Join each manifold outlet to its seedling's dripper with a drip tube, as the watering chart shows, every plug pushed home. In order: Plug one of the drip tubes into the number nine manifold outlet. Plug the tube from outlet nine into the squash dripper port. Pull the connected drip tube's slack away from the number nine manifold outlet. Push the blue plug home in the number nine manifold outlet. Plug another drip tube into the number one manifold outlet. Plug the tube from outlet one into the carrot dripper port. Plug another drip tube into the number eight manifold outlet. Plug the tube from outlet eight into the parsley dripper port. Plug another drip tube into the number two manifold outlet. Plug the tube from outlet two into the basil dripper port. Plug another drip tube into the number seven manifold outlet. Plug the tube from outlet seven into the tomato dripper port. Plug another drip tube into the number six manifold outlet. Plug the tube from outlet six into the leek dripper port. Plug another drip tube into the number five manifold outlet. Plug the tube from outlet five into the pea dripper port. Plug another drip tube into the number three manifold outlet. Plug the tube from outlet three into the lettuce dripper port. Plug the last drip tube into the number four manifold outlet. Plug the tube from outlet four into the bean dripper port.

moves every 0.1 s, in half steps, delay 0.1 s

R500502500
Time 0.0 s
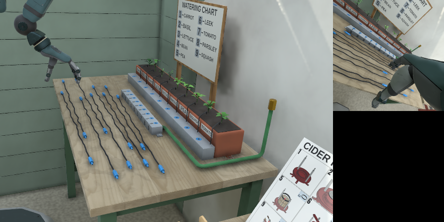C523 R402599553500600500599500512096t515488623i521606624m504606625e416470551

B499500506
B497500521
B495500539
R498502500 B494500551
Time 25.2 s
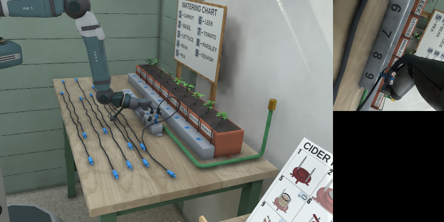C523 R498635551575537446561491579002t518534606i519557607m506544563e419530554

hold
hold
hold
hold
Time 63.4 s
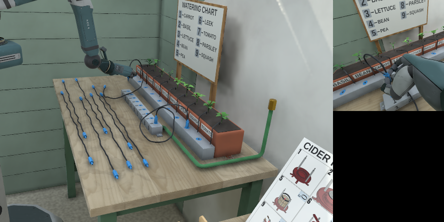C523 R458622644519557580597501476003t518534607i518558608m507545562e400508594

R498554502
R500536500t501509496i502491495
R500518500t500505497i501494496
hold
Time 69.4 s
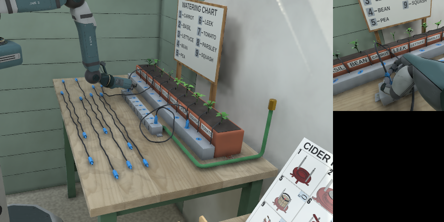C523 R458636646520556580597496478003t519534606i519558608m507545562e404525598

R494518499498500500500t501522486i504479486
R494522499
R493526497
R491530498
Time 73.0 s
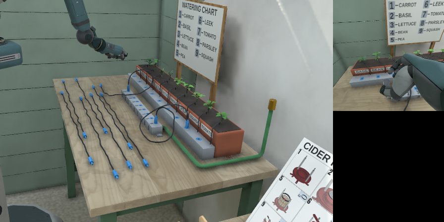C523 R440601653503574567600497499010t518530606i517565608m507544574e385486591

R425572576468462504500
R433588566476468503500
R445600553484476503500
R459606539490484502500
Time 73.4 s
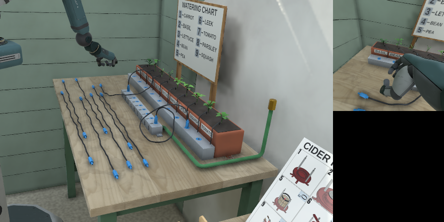C523 R425619667486586549597502524010t518530606i517565608m507544574e381493603

R470604526496490501500
R479592518500494500500
R485574515
R490554510502498500500
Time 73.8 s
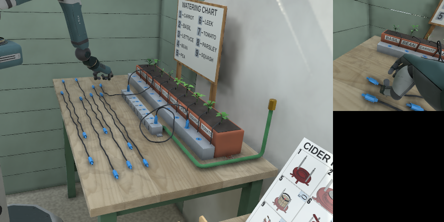C523 R419639672482588545595504531010t518530606i517565608m507544574e384509613

R493536505
R496520501500498500500
R500508500
R502502500500500500500
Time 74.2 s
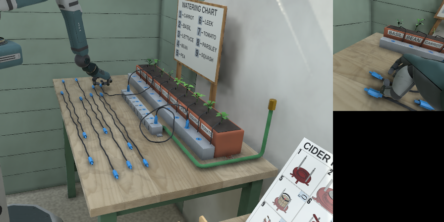C523 R417646673481588545595504532010t518530606i517565608m507544574e384517616

hold
R498502502
R493506518500498500500
R488510531500494500500
R488522533500494500500
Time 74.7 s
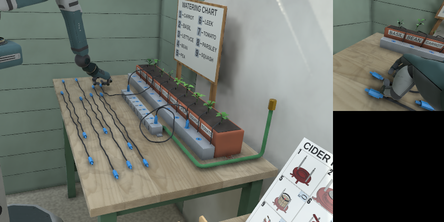C523 R417646676481587545594504533010t518530606i517565608m507544574e383519617

R491530526500496500500
R495526515
R497522505
Rt499499501
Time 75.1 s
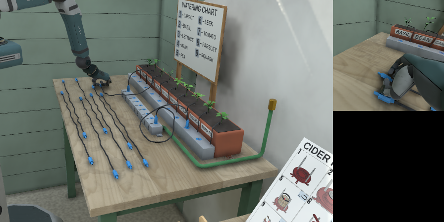C523 R415649681479587544593504536009t519531605i517565608m507544574e382523619

R499518496
Rt498497502
Rt500499500
hold
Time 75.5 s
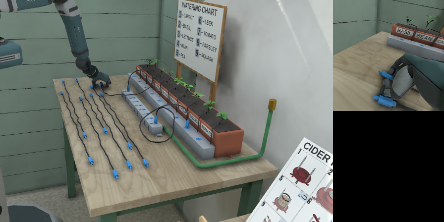C523 R415651681480587544593503536009t518529607i518564607m507544574e382524619

R499508496500500500500t500505500i500496501
Rt500505500
Ri500496501
R500508498i500496501
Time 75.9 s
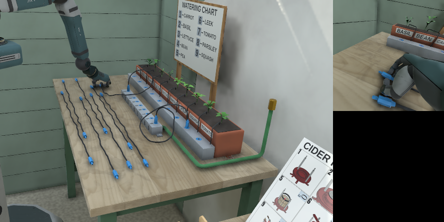C523 R415651681480587544593503536005t518532607i518561607m507544574e383524619

Rt500498499i500500501
R498508498t500501498i500498499m500500499
Rt501505497i501495497m500500497
Rt501507497i501494497
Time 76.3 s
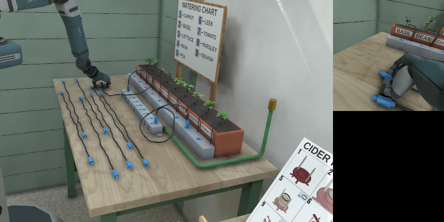C523 R415651681480587544593503536005t518532606i518560607m507544574e383524619

Rm500500497
Rt500507497i501494498m500500497
Rm500500497
Ri501493498m500500497
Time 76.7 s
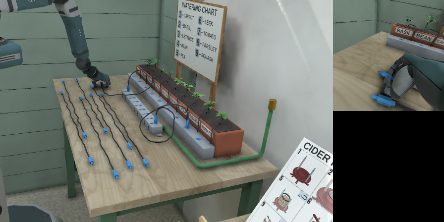C523 R415651681480587544593503536002t518534605i519558606m507544570e383524619

Rm500500497
R498502498t501508497i501491497m500500497
R500492498t501510496i501490496m500500497
R501476496t501510495i502490495m500500497
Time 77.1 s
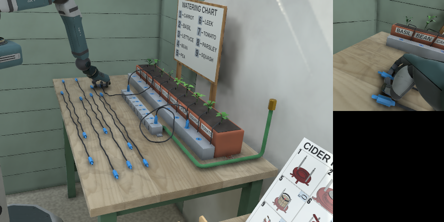C523 R415651680480587544593503536001t518535605i519558607m507544566e383524619

R505454493500500498500t501510496i502491496m500501498
R508436490497496494500t501506498i501494498m500501498
R519416490495486483500t501505498i501495498
R530402488491478473500
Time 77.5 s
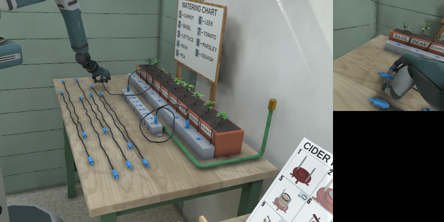C523 R416642679481588543593502537002t518535606i519558608m507545563e382515617

R538390487485472466500t501507497i501493496
R542384486482468461500t501508496i501492495
R546386487481466455500t501510496i501491495
R550394484481466453500t501511495i502490494
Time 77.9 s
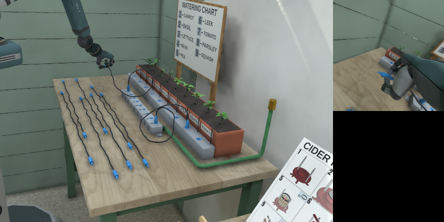C523 R425618676497595532582484556002t518534606i518558608m507545562e380497608

R554408484478466451500t501509496i502491495
R557422481474468450500t501505498i501494497
R563440478474470450500
R566458475474472450500i501495497
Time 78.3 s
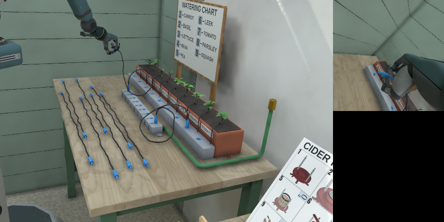C523 R437597671526595519556470577002t518535606i519558607m507545562e377485598

R570472472472474450500t501506497i501494497
R574484470470476449500t501508496i502493496
R577498467468478449500t501509496i502492496
R579512467468480449500t501510495i502490495
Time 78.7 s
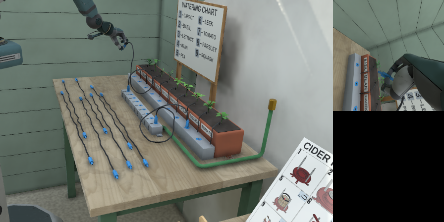C523 R453589665557582508528472592002t518534606i519558607m507545562e379484595

R581526468466482450500t501511495i501489494
R581544466466484451500
R575574467469488457500
R564600473475492464500
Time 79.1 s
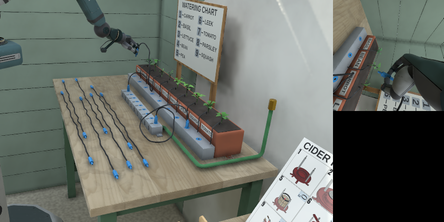C523 R471593658583556499507491599002t518535606i518557607m507545562e388493596

R541612482484496479500
R519612490
R507596495
R506578497
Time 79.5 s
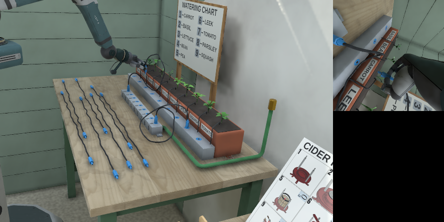C523 R481615654591541496503503600002t518535606i518557607m507545562e399513600

R504556499t501510496i502491495
R502538500500500500500t501506498i501494497
R500520500t501504498i501495497
hold
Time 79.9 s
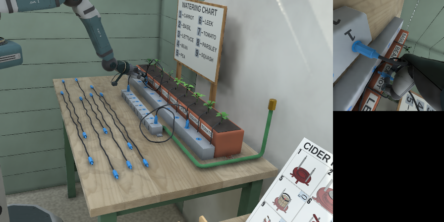C523 R483628653591541495504503600002t518534606i518558608m507545562e402525601

hold
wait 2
R498502502
hold
R498502502
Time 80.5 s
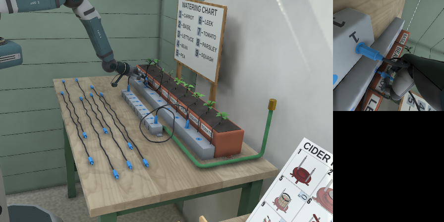C523 R482628653591541495504503600003t518534606i518557607m507545562e402525601

hold
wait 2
R498506500
R498510500
R498512502
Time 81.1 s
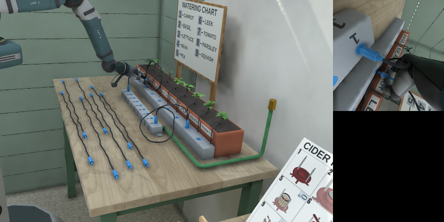C523 R482629653591541496504503600003t518534606i518557607m507545562e402526601

R498512502t500506497i501495498
R500512500501502506500
R500510500502504512500
R500508500500504512500
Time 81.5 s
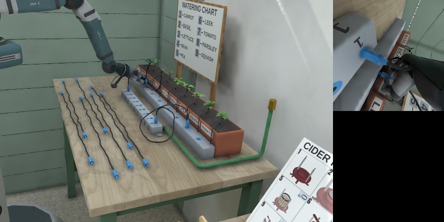C523 R482631653590544495504502600002t518534606i519558608m507545562e402527602

R500510502500502510500t500507497i501493497
Rt501508496
Rt501510496i501491496
Rt502511495i502490495
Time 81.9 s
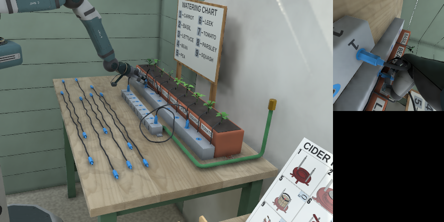C523 R482631654587549494506502600002t517534606i518558608m507545562e402526601

Rt502512495i502489494
Rt502512494i502488493
hold
R500506498500500500500t503515492i503486491
R498506498507502497500t503521488i504481487m500500501
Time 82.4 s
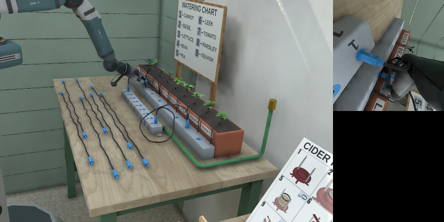C523 R482631654587549494506502600001t517535606i518558608m507545562e402526601

R498508498513502491500t504521487i505480486
R498514498
R499520496t504521486
R499524496500500500500
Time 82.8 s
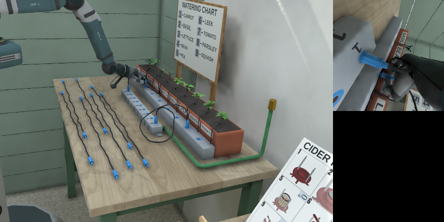C523 R482631653588546496507496600001t516535606i518558608m507545563e402528602

R497526496
R497530496
R497532496
hold
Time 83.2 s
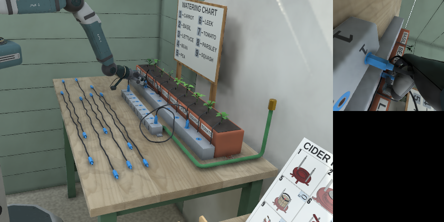C523 R482634653588546495507496600001t516536605i518558608m507545563e402530602

R497524496
hold
hold
hold
R498514498t505520488i505480487
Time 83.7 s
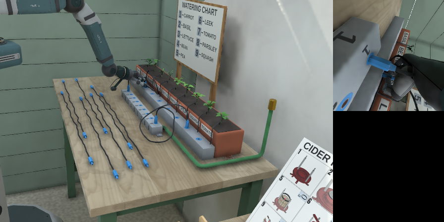C523 R482634653588546495508495600000t516536605i518558608m507545563e402530602

R498504500t504513494i503487492m500499503
R498504500t502501499i500499498m500498507
R496502501t501494502i499506500m499500508
R490490502498498502500t501492502i499507500m499500506
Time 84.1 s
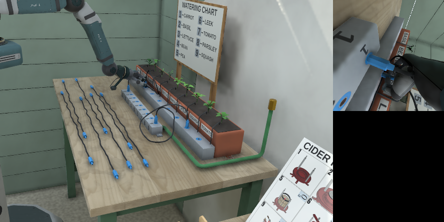C523 R482633653588547495507496600001t517536606i518559607m507543568e402529601

R480472504495498505500t501492502i499506500m500500502
R473448505490496512500t501496500i500503500m500500502
R470434504484498523500t500500499i500500501m500500502
R480432504477502541500i500499500m500500503
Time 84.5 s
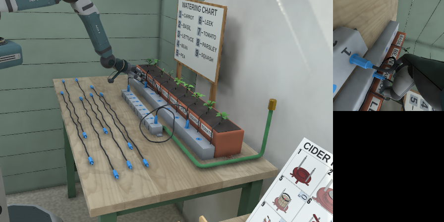C523 R477624654583555493506504600012t518528607i518566608m506544573e398515601

R491432504473508552500
R499434504488522555500m500500501
R503438504508538551500
R505446503520548543500
